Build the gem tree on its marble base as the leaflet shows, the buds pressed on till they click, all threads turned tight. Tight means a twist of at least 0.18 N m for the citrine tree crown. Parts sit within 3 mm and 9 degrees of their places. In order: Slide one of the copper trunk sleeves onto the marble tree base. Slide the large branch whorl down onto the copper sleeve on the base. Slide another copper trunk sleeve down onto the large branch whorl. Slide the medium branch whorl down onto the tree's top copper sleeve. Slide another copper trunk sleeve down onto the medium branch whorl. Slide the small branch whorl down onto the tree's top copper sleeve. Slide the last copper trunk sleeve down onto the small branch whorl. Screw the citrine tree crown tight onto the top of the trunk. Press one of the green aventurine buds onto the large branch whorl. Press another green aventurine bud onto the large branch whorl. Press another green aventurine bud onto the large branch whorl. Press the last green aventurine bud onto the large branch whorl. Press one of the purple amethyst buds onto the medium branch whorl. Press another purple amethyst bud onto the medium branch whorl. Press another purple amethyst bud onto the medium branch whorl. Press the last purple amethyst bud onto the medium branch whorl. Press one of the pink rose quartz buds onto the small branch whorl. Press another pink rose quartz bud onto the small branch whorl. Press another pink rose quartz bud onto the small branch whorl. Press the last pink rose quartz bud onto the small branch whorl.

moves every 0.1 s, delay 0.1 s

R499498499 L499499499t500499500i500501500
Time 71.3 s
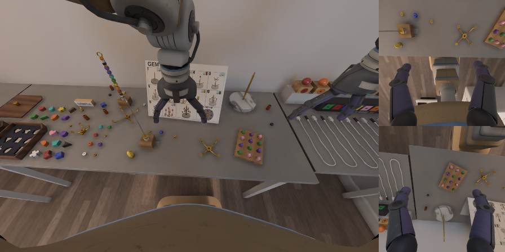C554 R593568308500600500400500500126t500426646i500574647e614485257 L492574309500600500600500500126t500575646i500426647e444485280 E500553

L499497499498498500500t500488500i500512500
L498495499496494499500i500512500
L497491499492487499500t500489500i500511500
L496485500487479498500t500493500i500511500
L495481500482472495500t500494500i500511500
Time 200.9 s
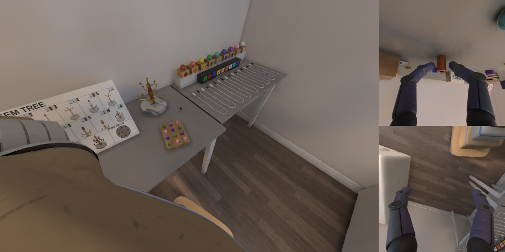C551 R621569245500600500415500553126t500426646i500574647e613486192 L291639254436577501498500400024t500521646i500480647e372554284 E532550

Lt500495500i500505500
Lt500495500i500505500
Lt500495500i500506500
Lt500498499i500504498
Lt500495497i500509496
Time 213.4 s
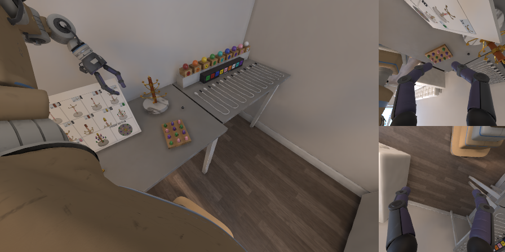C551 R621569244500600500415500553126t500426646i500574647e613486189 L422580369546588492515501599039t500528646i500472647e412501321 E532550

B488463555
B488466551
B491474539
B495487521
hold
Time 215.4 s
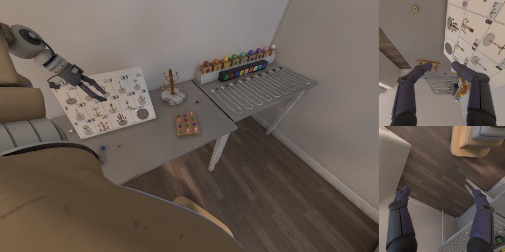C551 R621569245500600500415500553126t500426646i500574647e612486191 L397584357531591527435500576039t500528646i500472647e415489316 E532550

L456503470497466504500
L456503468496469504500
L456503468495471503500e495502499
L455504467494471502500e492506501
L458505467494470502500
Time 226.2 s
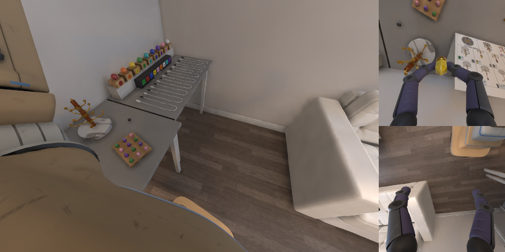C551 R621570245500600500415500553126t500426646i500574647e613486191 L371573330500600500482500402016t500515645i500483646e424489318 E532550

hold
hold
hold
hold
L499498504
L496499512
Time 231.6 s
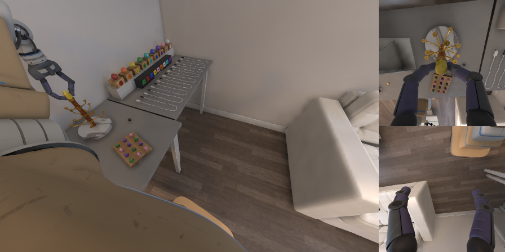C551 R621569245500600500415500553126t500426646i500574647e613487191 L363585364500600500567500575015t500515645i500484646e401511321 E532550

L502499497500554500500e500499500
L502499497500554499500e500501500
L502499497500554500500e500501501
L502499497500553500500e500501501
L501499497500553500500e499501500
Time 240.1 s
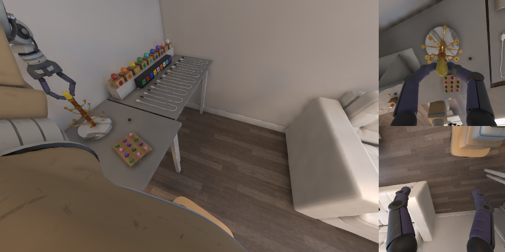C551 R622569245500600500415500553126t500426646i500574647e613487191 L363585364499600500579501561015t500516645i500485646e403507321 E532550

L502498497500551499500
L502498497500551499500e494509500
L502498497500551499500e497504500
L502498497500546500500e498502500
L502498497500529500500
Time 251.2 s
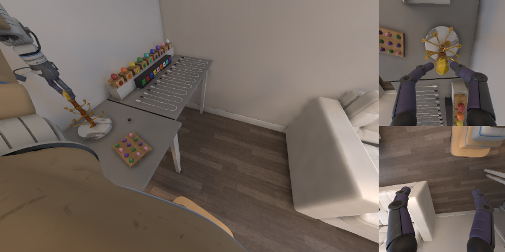C551 R621569245500600500415500553126t500426646i500574647e613486191 L363586364500600500402500522032t500525646i500476646e401499314 E532550

L500498499500448500500
L500498499500449500500
L500498498500449500500
L500498498500449501500
L501498498500452501500e501500502
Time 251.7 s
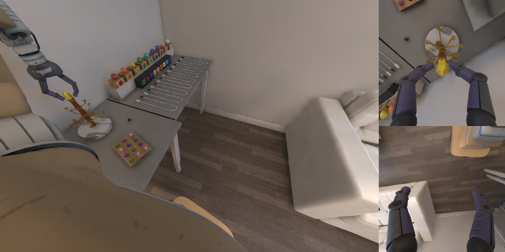C551 R621569245500600500415500553126t500426646i500574647e613486191 L363586364500600500428500431032t500525646i500476646e399501314 E532550

L501499498500470500500
hold
hold
L500498499
hold
Lt500495500i500505500
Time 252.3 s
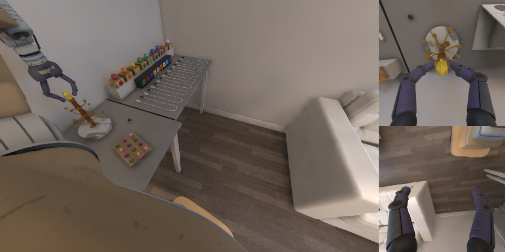C551 R621570245500600500415500553126t500426646i500574647e613486191 L363586364500600500457500410032t500525646i500476646e399501314 E532550

hold
Lt500495500i500505500
Lt500495500i500505500
Lt500495500i500505500
Lt500499500i500505500
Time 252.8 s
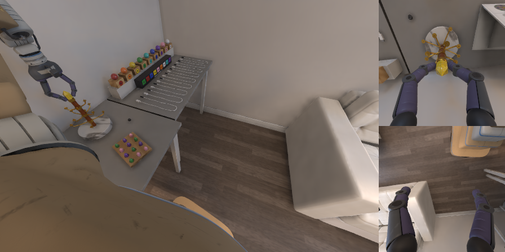C551 R621570245500600500415500553126t500426646i500574647e613486191 L363586364500600500456500410019t500518647i500482647e399501314 E532550

Lt500494498i500508497
Lt500482492i500525488
Lt500471484i500538476
Lt500469482i500541473
L501497498500503500500t500469483i500541473
L501497499500521500500
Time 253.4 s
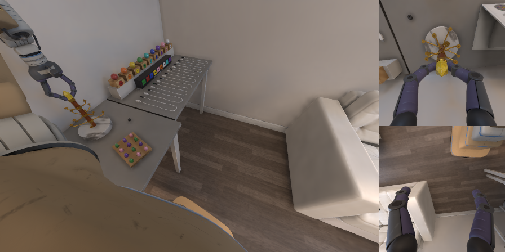C551 R621569245500600500415500553126t500426646i500574647e613486191 L363586364500600500455500411015t500516645i500484646e399501314 E532550

L501497499500541500500
L501497499500550500500
L501497499501552500500
L501497499501551500500
L501497499500552500500
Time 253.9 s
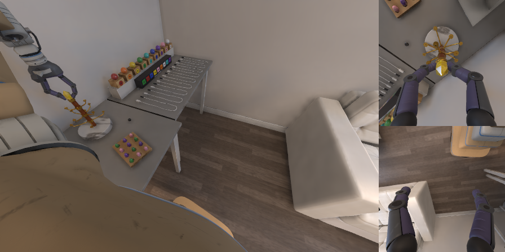C551 R621569245500600500415500553126t500426646i500574647e613486191 L363586364500600500403500477015t500516645i500484646e401499315 E532550

L501497499500551500500
L501497499500552500500
L502497499500551500500
L502497499501551500500
L502497499501550499500
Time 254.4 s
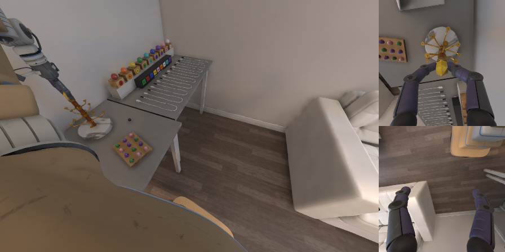C551 R621569245500600500415500553126t500426646i500574647e613487191 L363586364500600500425500567015t500516645i500484646e404500317 E532550

L502497499500552500500
L502497499500552500500
L502497498500552500500
L502497498500551500500
L502497498500552499500
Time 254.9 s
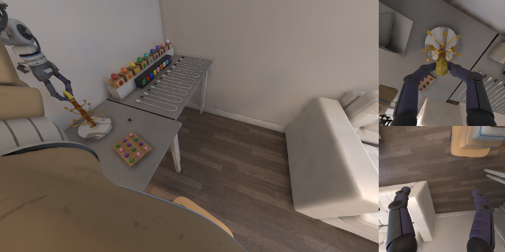C551 R622569245500600500415500553126t500426646i500574647e613487191 L363586364499600500521501598015t500516645i500484646e405503319 E532550

L502497498500552499500
L502497498500552500500
L502497498500551500500
L502497498500552499500
L502497497500552499500
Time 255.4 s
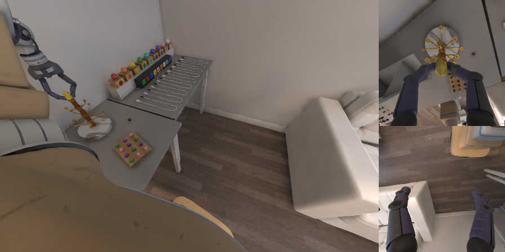C551 R622569245500600500415500553126t500426646i500574647e613487190 L363586364500600499593500538015t500515645i500484646e402509321 E532550

L502497497500551499500e495508500
L501497497500552500500e497503499
L501497497501547500500e498503500
L501497497501529500500
L501497497500511500500
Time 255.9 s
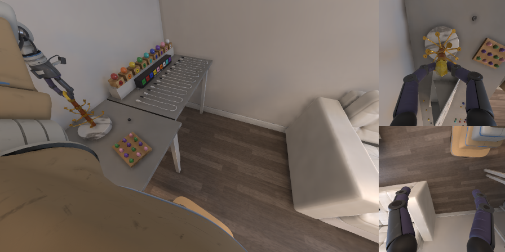C551 R621569245500600500415500553126t500426646i500574647e613487190 L363586364500600500593500464015t500515645i500484646e401511321 E532550

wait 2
Lt500477489i500534482
Lt500492497i500513496
Lt500501500i500499500
Lt500503500i500497500
Lt500505500i500496500
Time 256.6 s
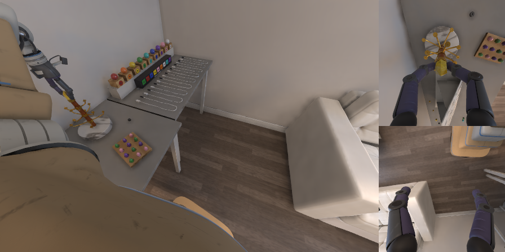C551 R621570245500600500415500553126t500426646i500574647e613487191 L363586364500600500593500463020t500517646i500480647e401511321 E532550

Lt500508500i500495499
Lt500506500i500495499
Li500497500
L500498499500496500500
L500498499500478500500
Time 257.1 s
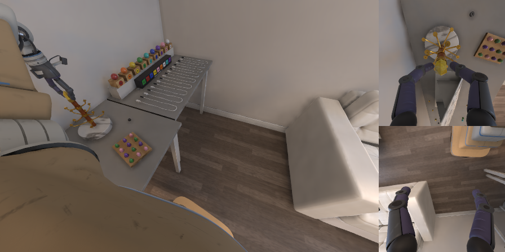C551 R621570245500600500415500553126t500426646i500574647e613486191 L363586364500600500595500470033t500525646i500475647e400512321 E532550

L500498499501459500500
L501498499501450500500
L501498498500449500500
L501498498500450500500
L500498499500450500500
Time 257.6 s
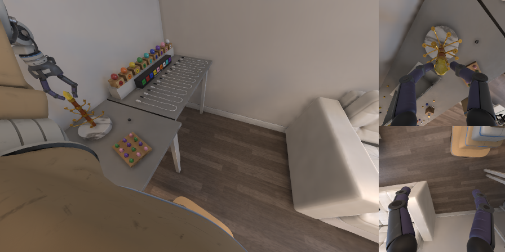C551 R621570245500600500415500553126t500426646i500574647e613486191 L363586364500600500587500550033t500525646i500475647e403506320 E532550

L500498498500450501500
L500498498500449501500
L501497499500448501500
L501498499500449500500
L500498499500449500500
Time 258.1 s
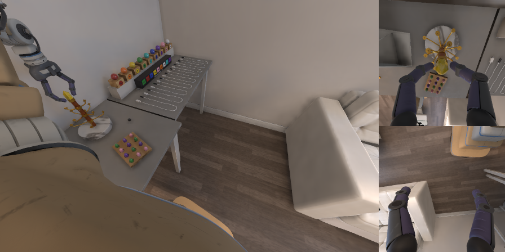C551 R621570245500600500415500553126t500426646i500574647e613486191 L363586364500600500499500600033t500525646i500475647e403502318 E532550

L500498498500449500500
L500498498500450501500
L501498499500449501500
L501498499500450501500
L500498498500449500500
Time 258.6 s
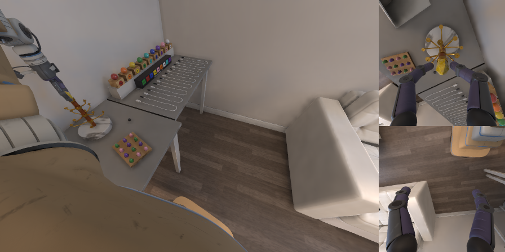C551 R621570245500600500415500553126t500426646i500574647e613486191 L363586364500600500424500565033t500525646i500475647e403500316 E532550

L500498498501450500500
L500498499500450500500
L500498499500449500500
L500499499500449500500
L501498498500450500500
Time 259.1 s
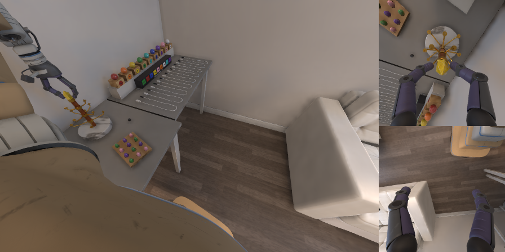C551 R621570245500600500415500553126t500426646i500574647e613486191 L363586364500600500403500475033t500525646i500475647e400500314 E532550

L501498498500449500500
L501498498500449500500
L500498498499454500500
L500498499500471500500e502501503
L500499499500490500500
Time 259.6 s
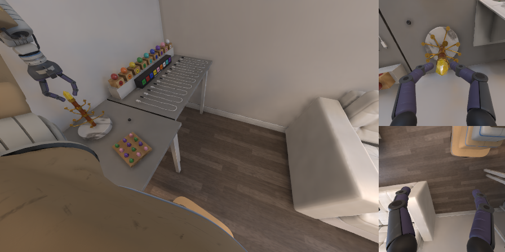C551 R621569245500600500415500553126t500426646i500574647e613486191 L363586364500600500454500411033t500525646i500475647e399501314 E532550

hold
hold
Lt500496500i500505500
hold
L501498498t500496500i500505500
Lt500496500i500505500
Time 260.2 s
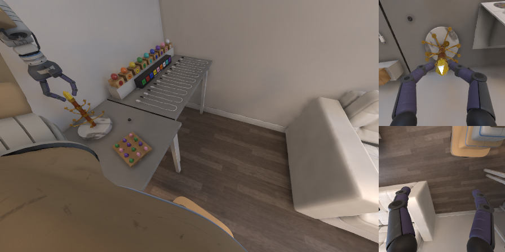C551 R621569245500600500415500553126t500426646i500574647e613486191 L363586364500600500454500411025t500521646i500480647e399501314 E532550

Lt500496500i500505500
Lt500501500i500505500
Lt500495498i500509497
Lt500482493i500525488
Lt500471485i500538476
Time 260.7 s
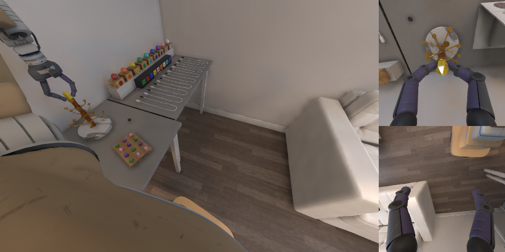C551 R621569245500600500415500553126t500426646i500574647e613486191 L363586364500600500453500411018t500519646i500484646e399500314 E532550

Lt500469483i500541473
L500498499500503501500i500541473
L500497499500521501500t500471484
L500497499500541500500
L500497499500550500500
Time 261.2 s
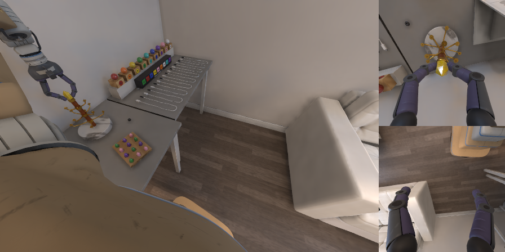C551 R621569245500600500415500553126t500426646i500574647e613486191 L363586364500600499422500437016t500517645i500484646e400500314 E532550

L500497499501552500500
L501497499501551500500
L501497499500551500500
L501497500500552500500
L501497500500552500500
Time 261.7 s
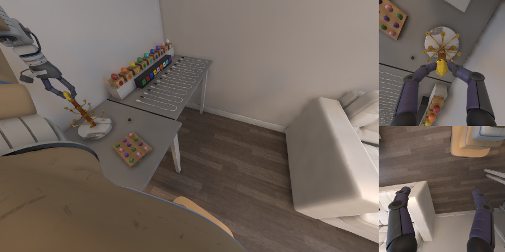C551 R621569245500600500415500553126t500426646i500574647e613486191 L363586364500600500404500528016t500517645i500484646e403499316 E532550

L502497499500552500500
L502497499500552500500
L502497499500551500500
L502497499500552500500
L502498499500551499500
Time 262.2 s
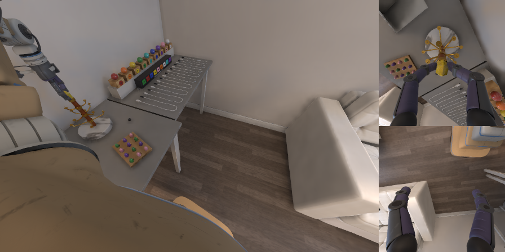C551 R621569245500600500415500553126t500426646i500574647e613487191 L363586364499600499461500592016t500517645i500485646e404502319 E532550

L502498499500551499500
L502497499501552499500
L503498498501551499500
L503498498500552500500
L502498498500552500500
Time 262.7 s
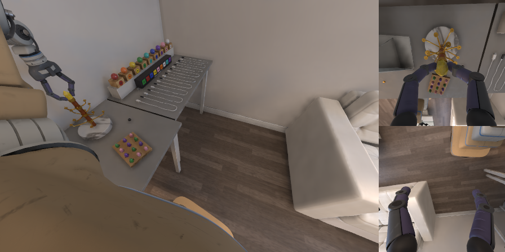C551 R622569245500600500415500553126t500426646i500574647e613487191 L363586364499600500553501585016t500517645i500484646e404506321 E532550

L502498498500551499500
L502498497500551499500
L502498497500551499500e495507500
L502498497500551500500e498503500
L502498497500551500500e498503500
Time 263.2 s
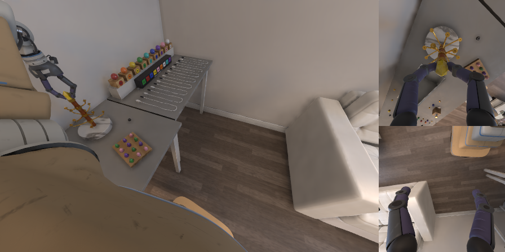C551 R621569245500600500415500553126t500426646i500574647e613486190 L363586364499600500600501494016t500517644i500484646e401511321 E532550

L502498497500548499500e498501499
L501498497500530499500
hold
L501498497500501500500
hold
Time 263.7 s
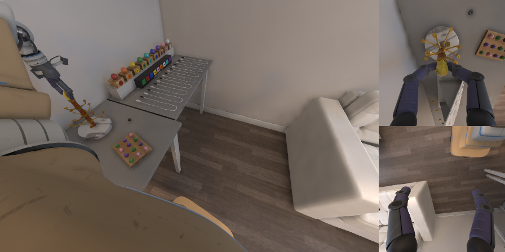C551 R621569245500600500415500553126t500426646i500574647e613487190 L363586364500600500591500458016t500517644i500484646e401511321 E532550

hold
Lt500478490i500533482
Lt500492497i500512495
Lt500501500i500499500
Lt500503500i500498500
Lt500505500i500497500
hold
Lt500501500i500498500
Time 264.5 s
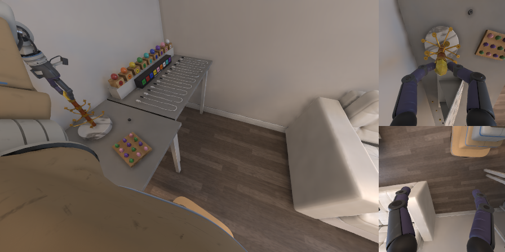C551 R621570245500600500415500553126t500426646i500574647e613486191 L363586364500600499591500459025t500521645i500479646e401511321 E532550

hold
L500498499501496500500t500500501i500498500
L500498499501478500500t500502501i500498500
L501498498500458500500t500503501i500498500
L501498498500448500500
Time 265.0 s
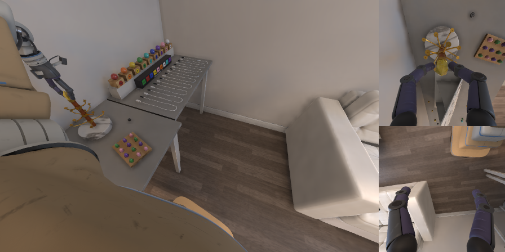C551 R621569245500600500415500553126t500426646i500574647e613486191 L363586364500600500598500481028t500522646i500477646e402509321 E532550

L501498498500447500500t500502500i500499500
L500498498500447500500
L500498499500448501500t500501500
L500498499500447501500
L501497499500448500500
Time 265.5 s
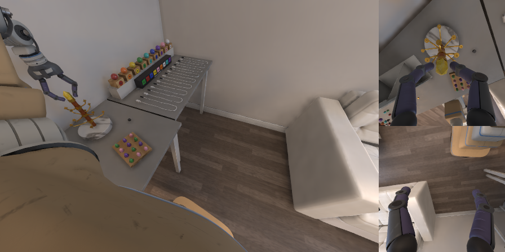C551 R621569245500600500415500553126t500426646i500574647e613486191 L363586364500600500569500572032t500525646i500476646e403504319 E532550

L501497498500447500500
L500498498500447501500
L500499499500447501500
L500498499500447500500
L500498498500447500500
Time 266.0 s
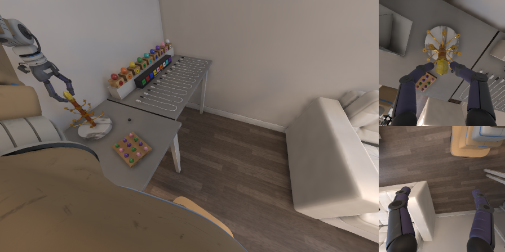C551 R621570245500600500415500553126t500426646i500574647e613486191 L363586364500600500476500597032t500525646i500476646e403500317 E532550

L501498499500448501500
L501498499500448501500
L500498498500447500500
L500498498500447500500
L500498499500447500500
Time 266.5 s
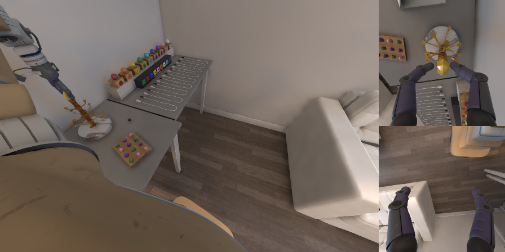C551 R621570245500600500415500553126t500426646i500574647e613486191 L363586364500600500405500532032t500525646i500476646e401499315 E532550

L500498499500447500500
L500498498500452500500
L501498498500470500500
L501499499500489500500
hold
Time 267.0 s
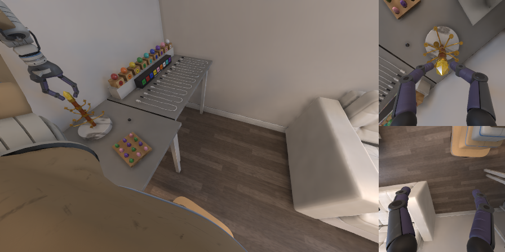C551 R621570245500600500415500553126t500426646i500574647e613486191 L363586364500600500410500456032t500525646i500476646e399500314 E532550

L500498498
Lt500496500i500505500
hold
Lt500496500
Lt500496500i500505500
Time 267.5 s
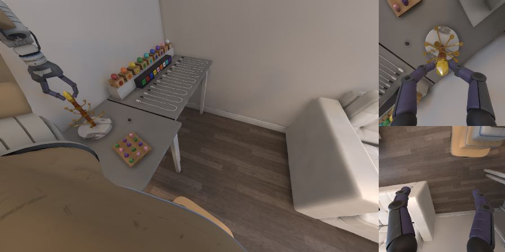C551 R621569245500600500415500553126t500426646i500574647e613486191 L363586364500600500410500457023t500521646i500480646e399500314 E532550

Lt500496500i500505500
Lt500496500i500505500
Lt500499500i500501500
Lt500488496i500517493
Lt500477489i500533482
Lt500469483i500542472
L501498499500504500500
L501498499500521500500t500470483i500542472
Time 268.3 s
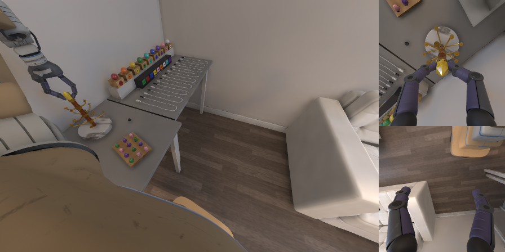C551 R621569245500600500415500553126t500426646i500574647e613486191 L363586364500600500409500459015t500517645i500485646e400500314 E532550

L501498499500540500500
L501498499501549500500
L501498499501551500500
L501497499500550500500
L501497499500550500500
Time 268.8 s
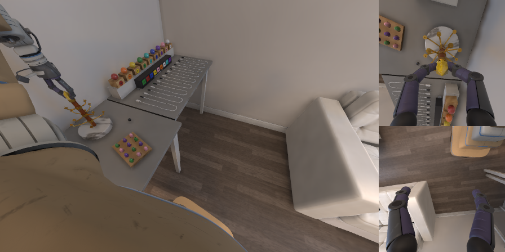C551 R621569245500600500415500553126t500426646i500574647e613486191 L363586364500600500409500541015t500517645i500485646e402500316 E532550

L501498499501551500500
L501498499501551500500
L501497499500552500500
L502497499500550500500
L502497499500550500500e501502502
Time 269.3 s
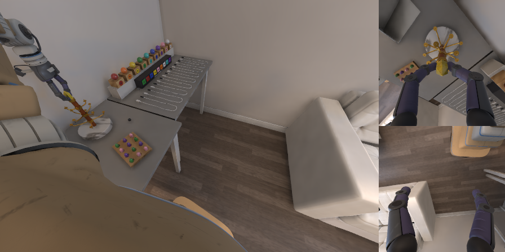C551 R621569245500600500415500553126t500426646i500574647e613487191 L363586364500600500481500598015t500517645i500485646e404501318 E532550

L502497499500550500500
L502497498501551500500
L502497498501551499500
L502497498500550499500
L502497498500548500500
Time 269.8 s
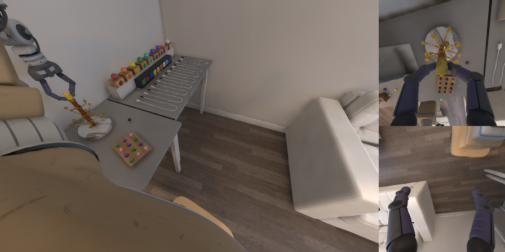C551 R622569245500600500415500553126t500426646i500574647e613486191 L363586364500600500575500567015t500516645i500485646e404504319 E532550

L502497498500530500500
hold
hold
L502497498500523500500
L502497497500541500500
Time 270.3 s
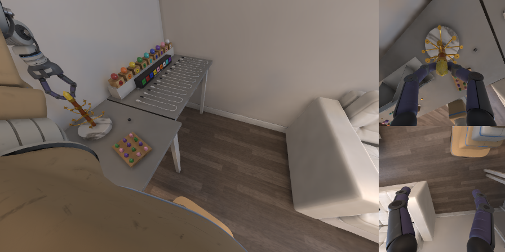C551 R621569245500600500415500553126t500426646i500574647e613487190 L363586364500600500591501541015t500516645i500485646e404506320 E532550

L501497497500529500500
L501497497500511499500
hold
hold
L501497498500512500500
